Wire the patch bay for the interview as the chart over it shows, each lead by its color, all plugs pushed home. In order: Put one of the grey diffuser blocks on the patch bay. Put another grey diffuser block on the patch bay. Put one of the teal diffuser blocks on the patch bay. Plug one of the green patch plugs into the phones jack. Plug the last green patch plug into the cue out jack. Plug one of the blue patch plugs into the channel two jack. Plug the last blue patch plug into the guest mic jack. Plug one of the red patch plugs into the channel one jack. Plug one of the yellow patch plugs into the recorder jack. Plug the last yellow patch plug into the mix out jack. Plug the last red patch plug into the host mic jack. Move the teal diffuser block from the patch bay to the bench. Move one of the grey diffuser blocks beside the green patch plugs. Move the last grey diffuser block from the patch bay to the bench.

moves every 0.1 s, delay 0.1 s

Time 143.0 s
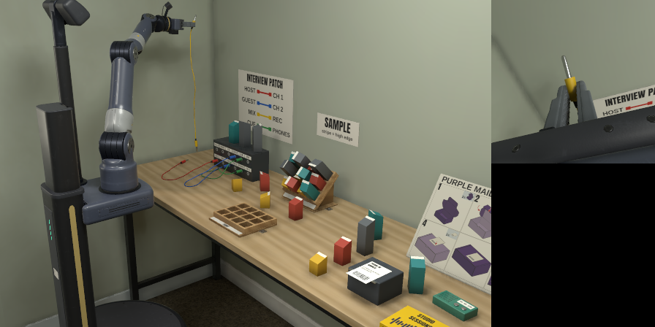C518 R439545912580507559559500420013e380564797

R499545498
R493546493497500504500
R484546489494500509500
R477546484492500512500
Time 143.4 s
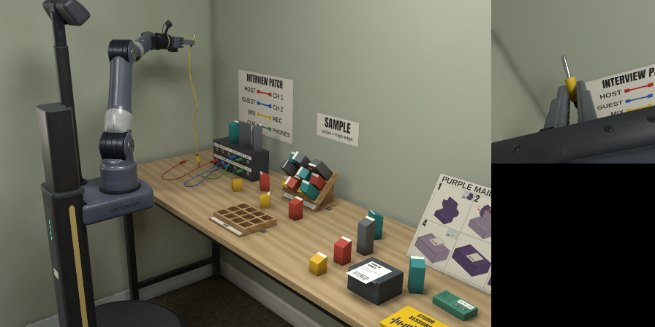C518 R437568911579512560560500420013e379563793

R474546481490500513500
R473546480489500514500
R474548480489500515500
R479549478489500515500
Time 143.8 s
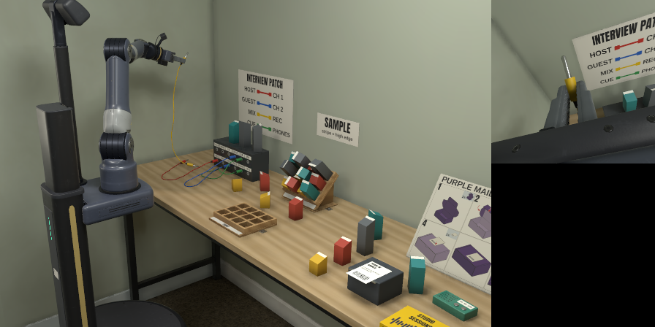C518 R426587905576532557560500420013e377560787

R486548477489500514500
R493549476490500513500
R499550475490500513500
R503549475490500513500
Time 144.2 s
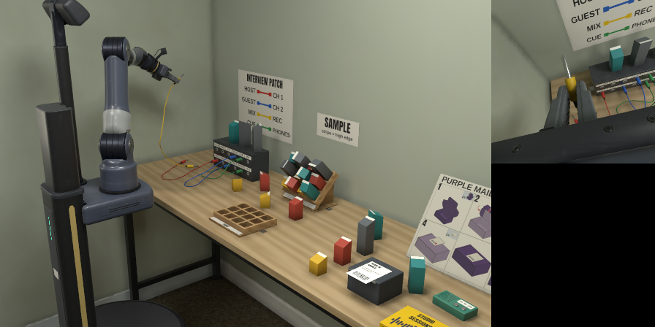C518 R419609895566556550560500420013e376559783

R505549474491500513500
R507549475492500512500
R509548478491500511500
R513548483492500511500
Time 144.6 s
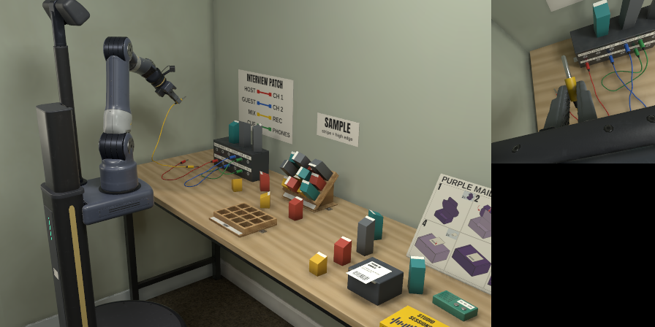C518 R422634883552576540560500420013e378559782

R518549487493500510500
R522547492494500508500
R526547497494500507500
R528545500495500506500
